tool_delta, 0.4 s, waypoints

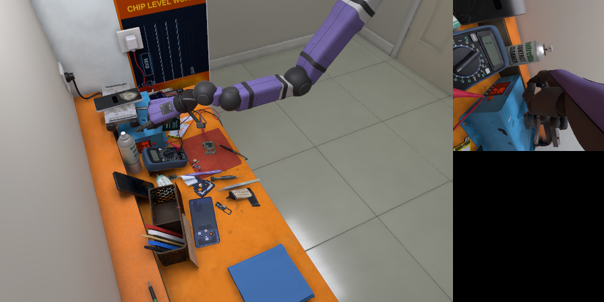R -248 760 812, -45 77 45, -84 -20 -51, 0, tips 32 78 95, 29 110 115, 5 29 74, -8 26 68, -19 29 65. Base. Camera 877, 0 74 67, 100 0 0

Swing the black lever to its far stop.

R495472501500500500500t500500500i500500500m500500500r500500500l501499501 B500500500
